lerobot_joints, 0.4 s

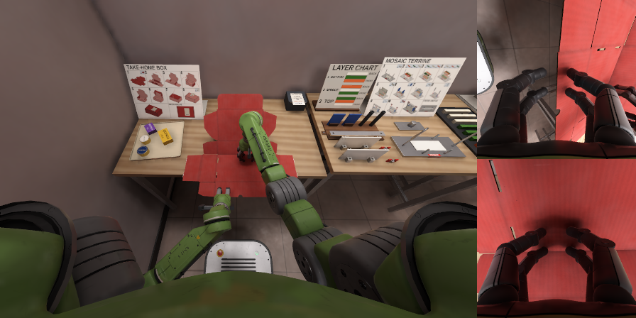R joints -17 10 51 37 42 -123 -30, 561 -49 25, 0 0 -100, 0 100 0, 30, tips 18 -23 147, 18 23 147, -18 23 146, -18 -23 146. L joints -48 -35 13 126 2 -94 -104, 348 65 5, 59 0 -81, 81 0 59, 30, tips 19 23 147, 18 -23 146, -18 -23 147, -18 23 147. Torso joints 693. Base. Head 0 57. Camera 102 1 726, 54 0 -84, 0 -100 0
{"right_j1.pos": -17.3, "right_j2.pos": 10.2, "right_j3.pos": 51.4, "right_j4.pos": 37.3, "right_j5.pos": 42.2, "right_j6.pos": -122.6, "right_j7.pos": -30.3, "right_grip.pos": 24, "right_thumb_x.pos": 18.2, "right_thumb_y.pos": -23.0, "right_thumb_z.pos": 146.5, "right_index_x.pos": 18.4, "right_index_y.pos": 22.7, "right_index_z.pos": 146.8, "right_middle_x.pos": -18.4, "right_middle_y.pos": 22.9, "right_middle_z.pos": 146.5, "right_ring_x.pos": -18.4, "right_ring_y.pos": -23.0, "right_ring_z.pos": 146.5, "left_j1.pos": -47.8, "left_j2.pos": -35.0, "left_j3.pos": 12.6, "left_j4.pos": 126.0, "left_j5.pos": 2.1, "left_j6.pos": -94.1, "left_j7.pos": -104.5, "left_grip.pos": 24, "left_thumb_x.pos": 18.6, "left_thumb_y.pos": 22.9, "left_thumb_z.pos": 146.8, "left_index_x.pos": 18.4, "left_index_y.pos": -23.3, "left_index_z.pos": 146.1, "left_middle_x.pos": -18.4, "left_middle_y.pos": -22.7, "left_middle_z.pos": 146.7, "left_ring_x.pos": -18.4, "left_ring_y.pos": 23.3, "left_ring_z.pos": 146.5, "t1.pos": 693.0, "forward.pos": 0.0, "left.pos": 0.0, "turn_left.pos": 0.0, "pan.pos": 0.1, "tilt.pos": 57.4}

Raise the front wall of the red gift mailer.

{"right_j1.pos": -17.3, "right_j2.pos": 10.9, "right_j3.pos": 48.9, "right_j4.pos": 37.2, "right_j5.pos": 40.6, "right_j6.pos": -119.7, "right_j7.pos": -32.0, "right_grip.pos": 24, "right_thumb_x.pos": 18.3, "right_thumb_y.pos": -22.5, "right_thumb_z.pos": 146.6, "right_index_x.pos": 18.4, "right_index_y.pos": 23.0, "right_index_z.pos": 146.9, "right_middle_x.pos": -18.4, "right_middle_y.pos": 22.1, "right_middle_z.pos": 146.4, "right_ring_x.pos": -18.4, "right_ring_y.pos": -23.1, "right_ring_z.pos": 146.4, "left_j1.pos": -43.7, "left_j2.pos": -32.5, "left_j3.pos": 13.4, "left_j4.pos": 124.9, "left_j5.pos": 1.3, "left_j6.pos": -92.3, "left_j7.pos": -109.6, "left_grip.pos": 24, "left_thumb_x.pos": 18.6, "left_thumb_y.pos": 23.4, "left_thumb_z.pos": 146.6, "left_index_x.pos": 18.4, "left_index_y.pos": -23.3, "left_index_z.pos": 146.1, "left_middle_x.pos": -18.4, "left_middle_y.pos": -23.5, "left_middle_z.pos": 146.6, "left_ring_x.pos": -18.4, "left_ring_y.pos": 23.6, "left_ring_z.pos": 146.4, "t1.pos": 692.9, "forward.pos": 0.1, "left.pos": 0.0, "turn_left.pos": 0.0, "pan.pos": 0.1, "tilt.pos": 57.4}
